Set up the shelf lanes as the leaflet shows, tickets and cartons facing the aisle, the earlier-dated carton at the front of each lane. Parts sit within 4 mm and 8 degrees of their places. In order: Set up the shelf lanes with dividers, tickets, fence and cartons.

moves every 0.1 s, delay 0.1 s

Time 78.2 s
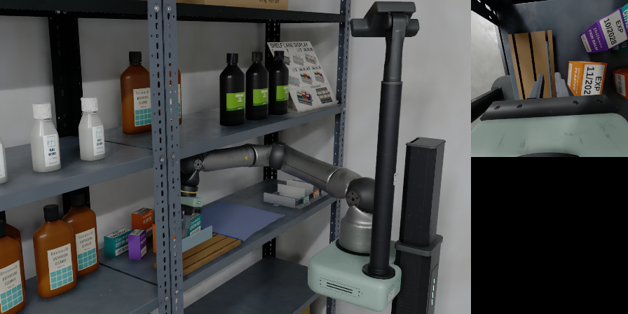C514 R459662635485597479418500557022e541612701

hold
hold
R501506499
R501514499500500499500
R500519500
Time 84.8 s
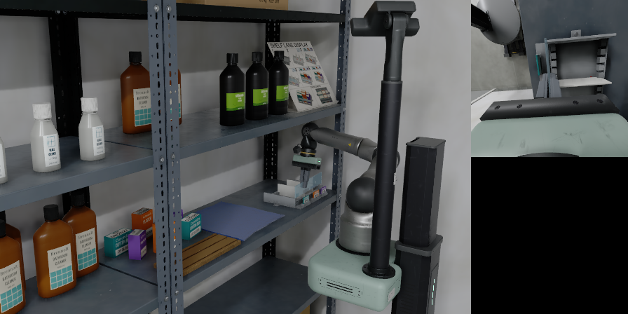C514 R572663772488598482418500557003e641618717

R500503499499500500500
R500503500498500501500
R500504501498500502500
R501504501498500502500
R500503500
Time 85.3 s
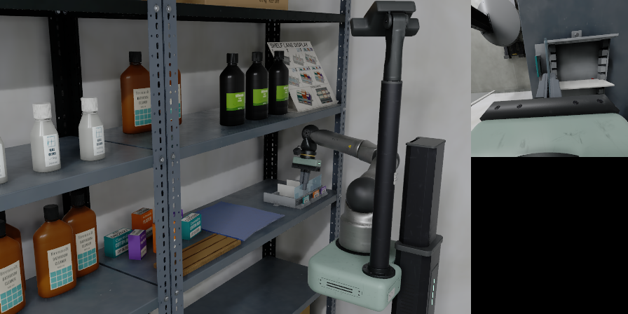C514 R572665772486597480418500557003e641620717

hold
R500500500
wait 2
R500503500
R500507500
R500507500
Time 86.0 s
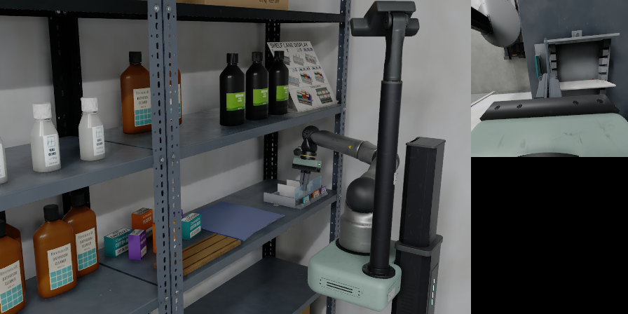C514 R572666772485597479418500557003e641621717

R500505500
R500505500
R500506500
R500506500
R500506500
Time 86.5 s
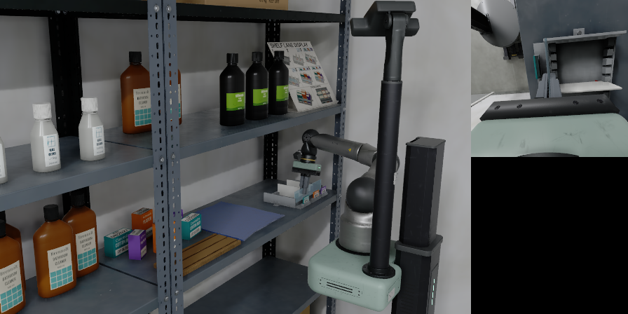C514 R572670772485597479418500557003e641622717

hold
hold
hold
R500501500
R500503500500500500513
hold
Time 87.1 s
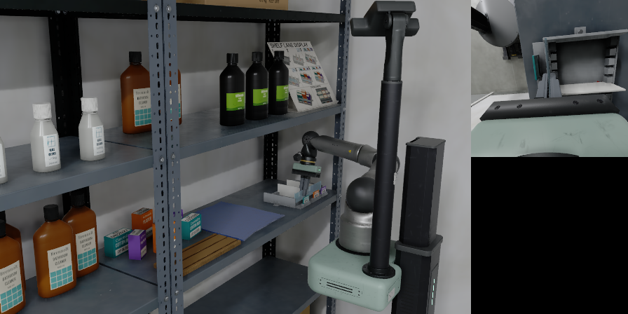C514 R572672772485597479418500557003e641623717

hold
hold
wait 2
R500488500
R500477500e498490500
R497476497499501500500e498493500
